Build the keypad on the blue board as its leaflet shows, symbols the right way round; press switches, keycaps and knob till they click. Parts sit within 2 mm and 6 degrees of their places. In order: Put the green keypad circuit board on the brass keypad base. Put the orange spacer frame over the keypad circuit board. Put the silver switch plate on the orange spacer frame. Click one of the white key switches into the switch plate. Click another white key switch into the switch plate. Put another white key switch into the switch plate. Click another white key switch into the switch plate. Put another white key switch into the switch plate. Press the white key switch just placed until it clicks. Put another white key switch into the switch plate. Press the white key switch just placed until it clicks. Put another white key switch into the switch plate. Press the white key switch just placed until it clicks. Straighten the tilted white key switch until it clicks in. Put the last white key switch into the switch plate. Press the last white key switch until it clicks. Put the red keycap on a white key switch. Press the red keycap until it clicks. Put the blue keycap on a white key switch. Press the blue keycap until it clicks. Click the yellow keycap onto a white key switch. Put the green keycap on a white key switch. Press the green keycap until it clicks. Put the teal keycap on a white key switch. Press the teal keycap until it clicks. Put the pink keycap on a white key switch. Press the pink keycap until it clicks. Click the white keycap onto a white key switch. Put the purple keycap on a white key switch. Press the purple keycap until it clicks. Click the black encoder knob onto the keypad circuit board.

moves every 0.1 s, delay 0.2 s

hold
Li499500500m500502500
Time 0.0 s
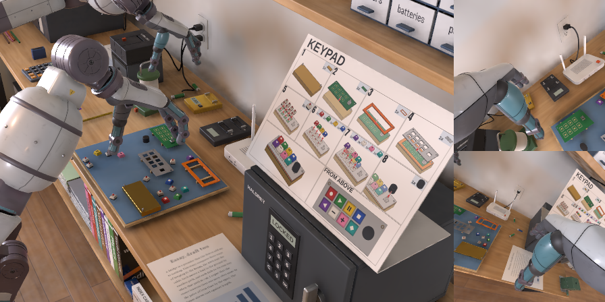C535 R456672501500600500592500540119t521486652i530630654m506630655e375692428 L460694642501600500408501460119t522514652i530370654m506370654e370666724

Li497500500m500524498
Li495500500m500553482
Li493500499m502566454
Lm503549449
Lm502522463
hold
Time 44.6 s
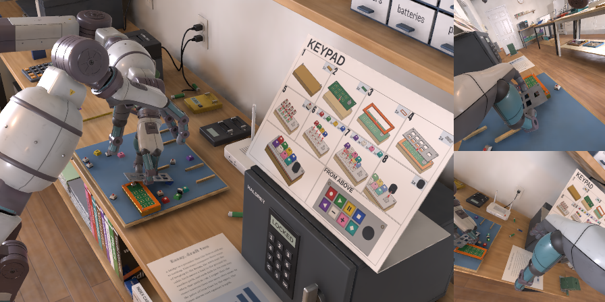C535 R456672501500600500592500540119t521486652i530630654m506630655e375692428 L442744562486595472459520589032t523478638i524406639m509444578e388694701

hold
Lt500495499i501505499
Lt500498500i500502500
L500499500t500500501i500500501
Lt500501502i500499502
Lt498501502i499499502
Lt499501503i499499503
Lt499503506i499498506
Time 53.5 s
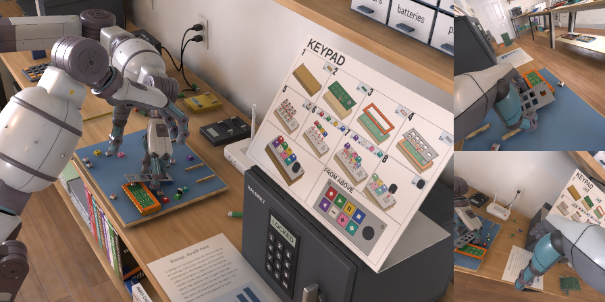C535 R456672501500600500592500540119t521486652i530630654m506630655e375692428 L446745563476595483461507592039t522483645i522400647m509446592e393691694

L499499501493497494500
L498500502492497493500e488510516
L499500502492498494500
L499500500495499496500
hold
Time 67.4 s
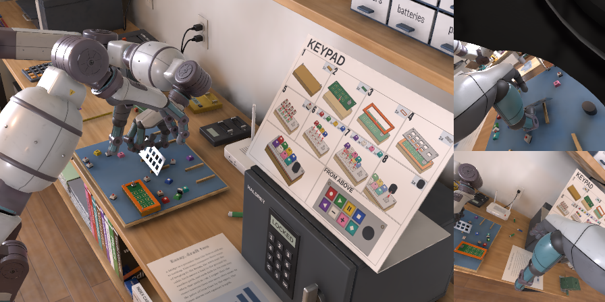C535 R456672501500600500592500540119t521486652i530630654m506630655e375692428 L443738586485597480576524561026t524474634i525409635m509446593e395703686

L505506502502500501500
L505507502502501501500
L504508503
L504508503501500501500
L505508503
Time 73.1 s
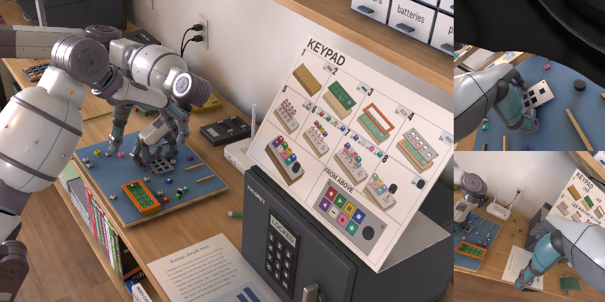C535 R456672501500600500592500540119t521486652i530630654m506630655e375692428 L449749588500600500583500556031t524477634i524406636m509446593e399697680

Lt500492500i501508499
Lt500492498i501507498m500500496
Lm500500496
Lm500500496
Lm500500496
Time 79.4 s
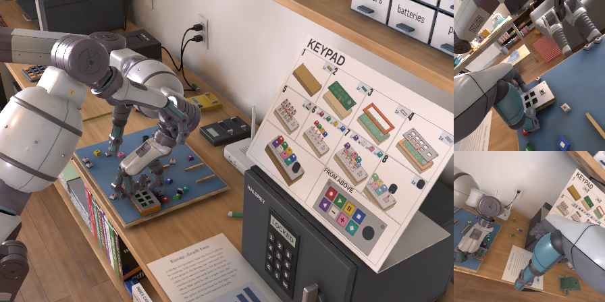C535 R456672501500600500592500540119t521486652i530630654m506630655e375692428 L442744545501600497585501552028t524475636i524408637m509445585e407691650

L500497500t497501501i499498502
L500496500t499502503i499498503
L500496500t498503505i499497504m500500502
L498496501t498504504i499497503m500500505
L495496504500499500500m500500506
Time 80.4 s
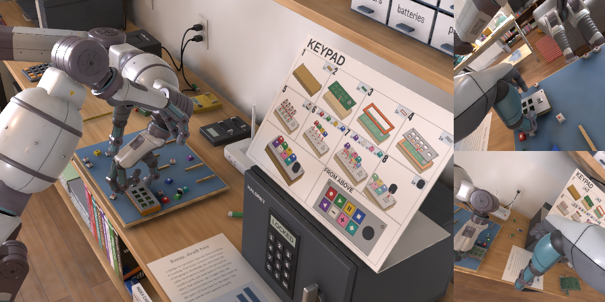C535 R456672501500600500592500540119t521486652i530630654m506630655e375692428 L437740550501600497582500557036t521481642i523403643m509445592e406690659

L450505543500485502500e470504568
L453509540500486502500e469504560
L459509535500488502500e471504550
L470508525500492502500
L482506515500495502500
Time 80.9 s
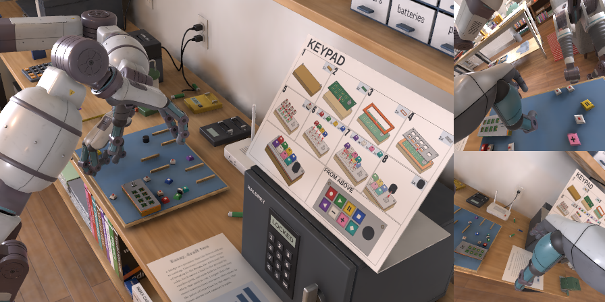C535 R456672501500600500592500540119t521486652i530630654m506630655e375692428 L412741572502600499564499576037t523481642i523403643m509445593e393690694

L492503506
hold
hold
hold
L500500502t500498497i500501497
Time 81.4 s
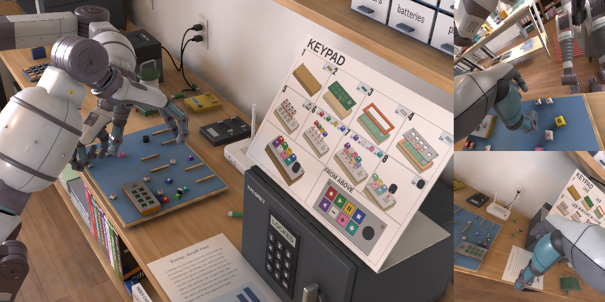C535 R456672501500600500592500540119t521486652i530630654m506630655e375692428 L403743579500600500558500582037t523481642i523403643m509445593e386691705

L499501503500499500500t501495492i502504492
L497501504t501495492
L496501506t501496495i501504496
L496501506t501497498i501505499
L497501505t500497500
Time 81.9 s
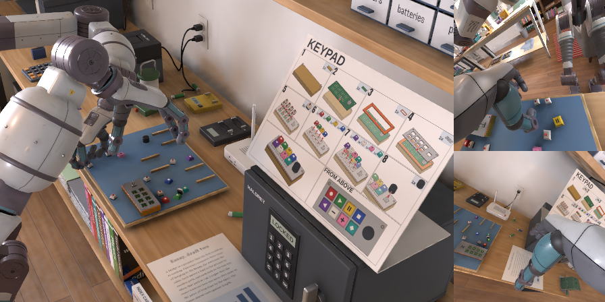C535 R456672501500600500592500540119t521486652i530630654m506630655e375692428 L403743580500600500557500582030t524477635i524407636m509445593e385691706

L498502502501499500500t500498500i500505500
Lt500498500i500505500
L500502500500500501500t500496500i500505500
L500502500t500496500i501505500
L500502500t500496500i501505500
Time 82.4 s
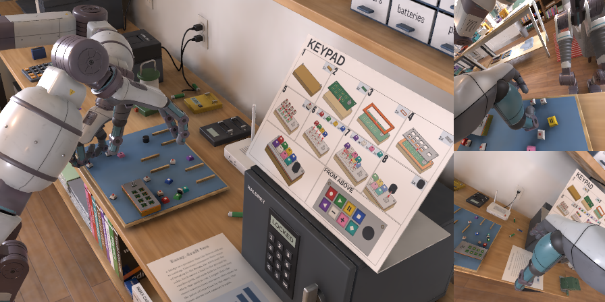C535 R456672501500600500592500540119t521486652i530630654m506630655e375692428 L401744582500600500556500583023t524473633i525414635m509445593e384692708

L500502500t500497500i501505500
L500503500t500497500i500505500
L500503500t500497500i500505500
L500502500t500496500i500505500
L500502500t500496500i501505500e500497500
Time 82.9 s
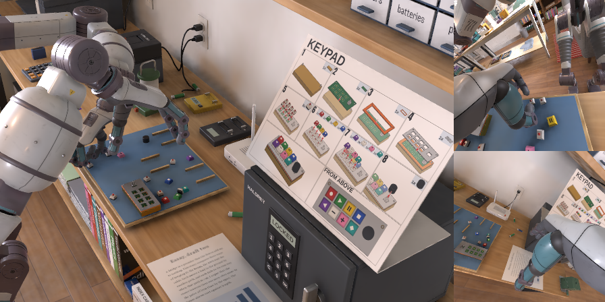C535 R456672501500600500592500540119t521486652i530630654m506630655e375692428 L401746582499600500556500583012t524467634i526423635m509445593e384693707

L500503500t500496500i501504500
Lt500496500
L499502500t500496500
L500502500t500495499
L500502500t500495499
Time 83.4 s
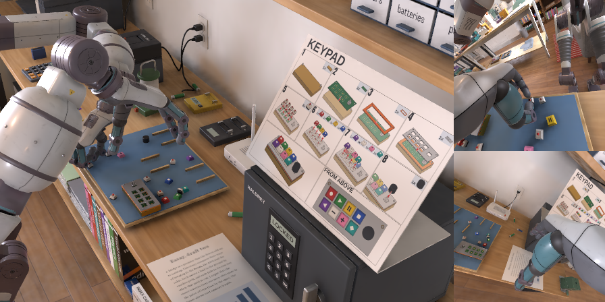C535 R456672501500600500592500540119t521486652i530630654m506630655e375692428 L401747582499600500556500583004t524461634i527429635m509445593e384693707

L500502500t500495500
Lt500499499i500502499
L500501500t500497498i500505498m500500497
Lt500499500i499500500m499500500
L500501500t500498500i500501500m499500500
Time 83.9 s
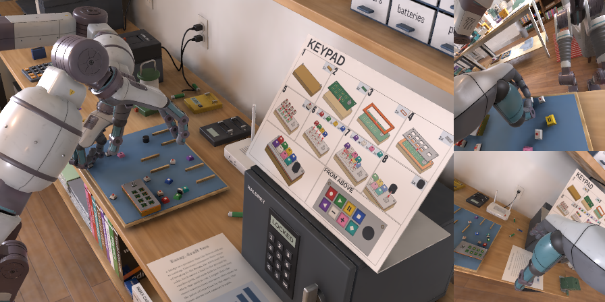C535 R456672501500600500592500540119t521486652i530630654m506630655e375692428 L401748582499600500556500583000t524455633i527429635m509445593e384693707

Lt500500501i500498501m500500502
Li500498501
Lt500500501
Li499498501
Lt500499501i500501501
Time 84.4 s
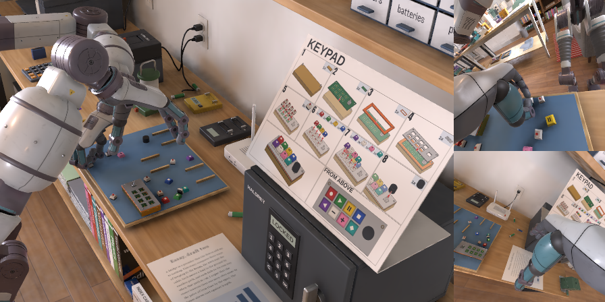C535 R456672501500600500592500540119t521486652i530630654m506630655e375692428 L401748582500600500556500583000t524454633i527429635m509445593e384693707

Lt500496500i501505500
Li501505500
Lt500499499i500502498
Lt500498498i500503497m500500497
Lm500501496
Lt500497499i501504498
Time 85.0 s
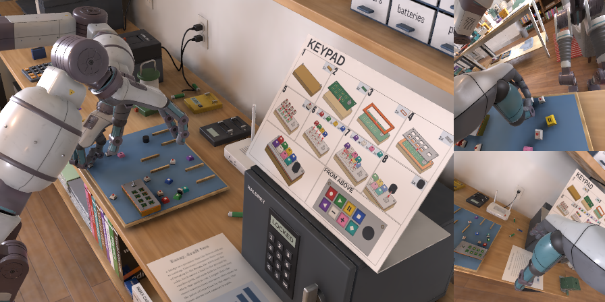C535 R456672501500600500592500540119t521486652i530630654m506630655e375692428 L401748582500600500556500583000t524453633i527430636m509445593e384693707

Lm500500496
hold
L500500500m500500497
Lm500500497
hold
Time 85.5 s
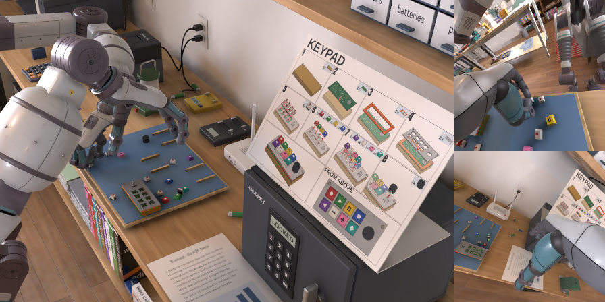C535 R456672501500600500592500540119t521486652i530630654m506630655e375692428 L401748582499600500556500583000t525453633i528430635m509446587e384693707

L500500500
L500499500
L500498500
L503496497500501500500t500497499i500502499
L508495493500502500500i500503499m500500499
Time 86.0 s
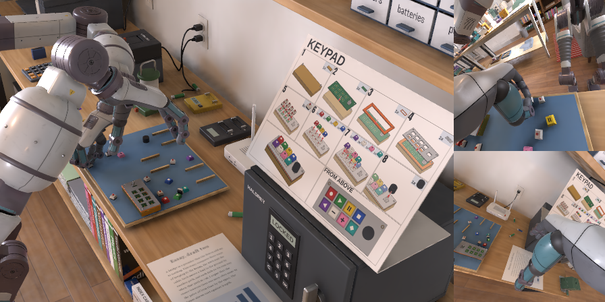C535 R456672501500600500592500540119t521486652i530630654m506630655e375692428 L401747582499600500556500583000t524452632i528433635m509446584e384693707

L517493487500503500500m500499497
L525490482500505500500t500499500i500501500e519494474
L533488475500507500500m500500499e524492465
L539487470500508500500t500498499i500502499m500500501e527493456
L542487467500509500500t501497499e527494451
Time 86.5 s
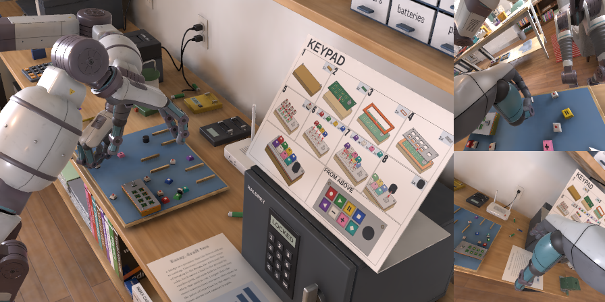C535 R456672501500600500592500540119t521486652i530630654m506630655e375692428 L412743574499600500563501578000t524451633i528433635m509445582e392691696

L543487466500509499500i501503498m500500499e525493448
L542488467500509499500t501496498i501504498m500500498e522492447
L540491469500508499500m500500497e519492448
L534497473500507499500t501495498i501505498m500499498e514495454
L528502478500506499500e510497461
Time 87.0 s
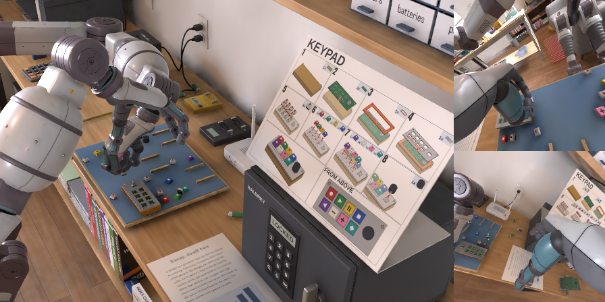C535 R456672501500600500592501540119t521486652i530630654m506630655e375692428 L434736557498600499575502566000t524451633i528433635m509445580e404688668

L519505486500504499500e506498473
L511507492500502499500m500500499
L505506497
L501505500
L500503501
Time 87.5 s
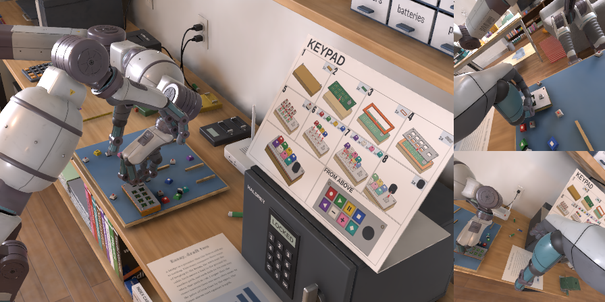C535 R456672501500600500592500540119t521486652i530630654m506630655e375692428 L443738549498600499579502561000t524451633i528433635m509444579e407688655

L500501500500500499500
L500500500
hold
hold
L500501500
L500502499501501500500
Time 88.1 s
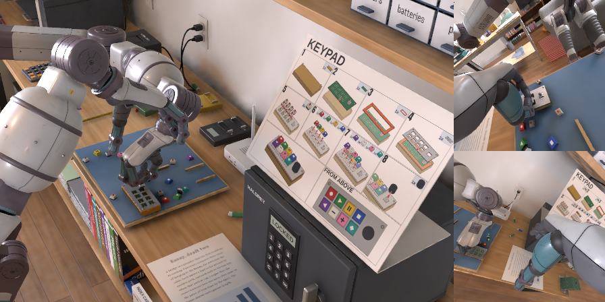C535 R456672501500600500592500540119t521486652i530630654m506630655e375692428 L443739549499600499579501561000t524451633i528433635m509444578e407688655

L500504499
L500504499
L500505500
L500505501
L500504501
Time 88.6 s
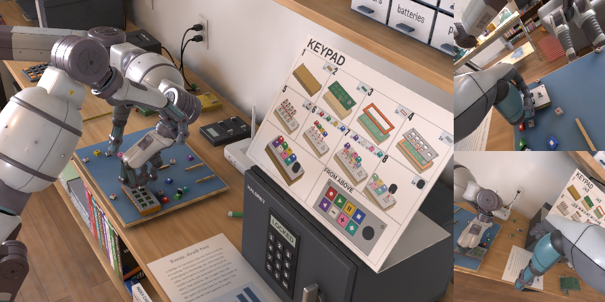C535 R456672501500600500592500540119t521486652i530630654m506630655e375692428 L443741549499600500580501561000t524451633i528433635m509444578e407689654

L500502500
hold
hold
hold
L500502500t501492496i501507496
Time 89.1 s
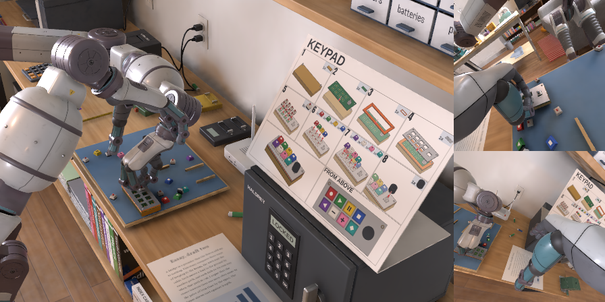C535 R456672501500600500592500540119t521486652i530630654m506630655e375692428 L443742549499600500580501561000t525451633i528433635m509444578e407690654

L500504500i501508496
L500506500
L500509500
L501510500
L501511500501500500500
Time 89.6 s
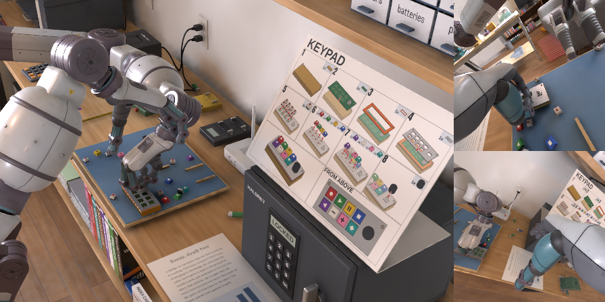C535 R455671501500600500592500540119t521486652i530630654m506630655e375692428 L443743549499600500580501561000t524451633i528433635m509444578e407690654

hold
hold
L501506501t501493498i501506498
L501502501t500498499i500502499e500497502
L501500500t500501500i500500499
L501498500i500499500
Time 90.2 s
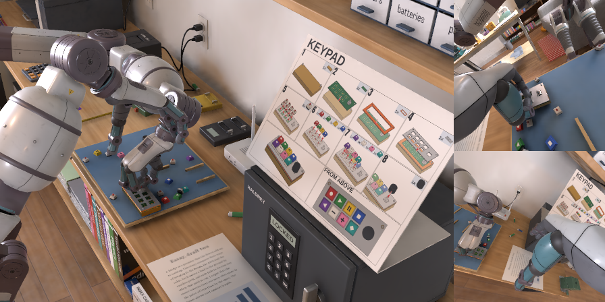C535 R455671501500600500592500540119t521486652i530630654m506630655e375692428 L443743549499600501580500561000t524452633i528433635m509444578e407691654

L500495500t500502500
L500494501t500501500
L501495502500499500500i500499500m500501502
L502496504500497500500i500498500m500501507
L507496511500491500500m500502509
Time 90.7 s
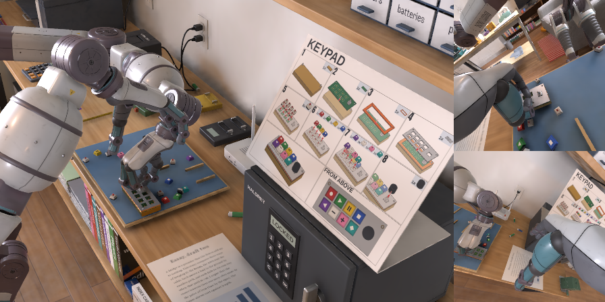C535 R456672501500600500592500540119t521486652i530630654m506630655e375692428 L443741549499600501580500561000t524453633i528432635m509444578e407689654

L513495521500484500500m500501509
L520495534499475500500t500501501m500500507e490495544
L525497544499468499500i499499501m500499505e485494555
L529501550500464499500e480497559
L529506551500462500500e477498557
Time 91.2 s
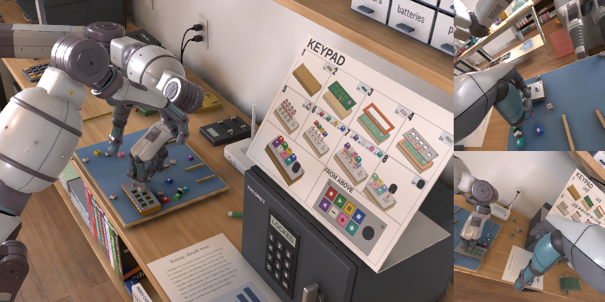C535 R456672501500600500592500540119t521486652i530630654m506630655e375692428 L449739558499600501563500578000t524453633i528430635m509446590e405687666

L527509546499465500500e478498549
L523509538499471499500e481498538
L515509526500480499500e486499525
L509506516500488499500e491499515
L504504507500494499500e496500507
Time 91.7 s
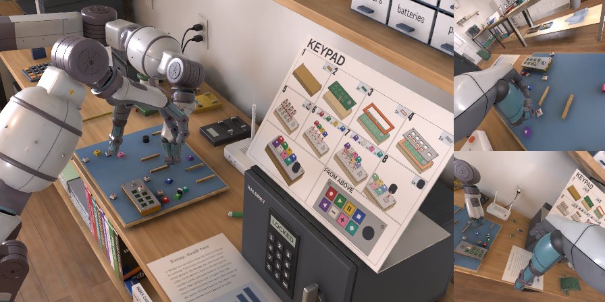C535 R456672501500600500592500540119t521486652i530630654m506630655e375692428 L463742583499600500504500600000t524454634i527429636m509445592e395686692

L501502502e499501502
Le500499501
hold
hold
L499500500
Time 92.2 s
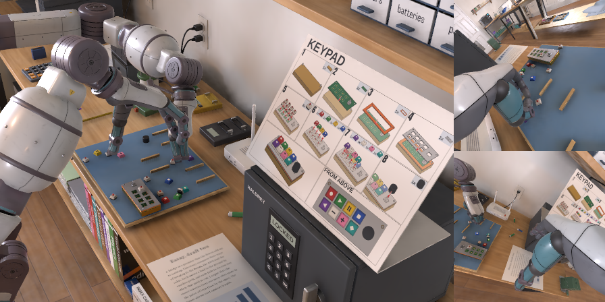C535 R456672501500600500592500540119t521486652i530630654m506630655e375692428 L466743587500600500493500600000t524454634i527429636m509445592e392685696

L498500501
L496500502
L494501502
L493503502500501500500
L493504501
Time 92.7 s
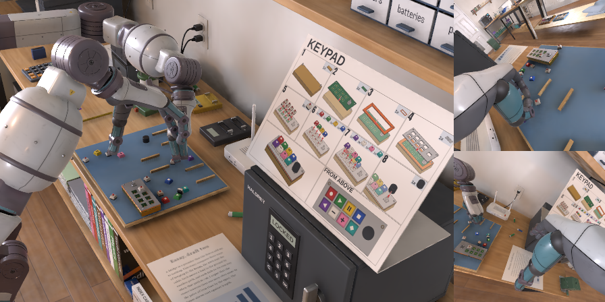C535 R456672501500600500592500540119t521486652i530630654m506630655e375692428 L465743587500600500493500600000t524454634i527429636m509445592e392685697

L495505501
L497507500
L499507500
L500506500
L500505500
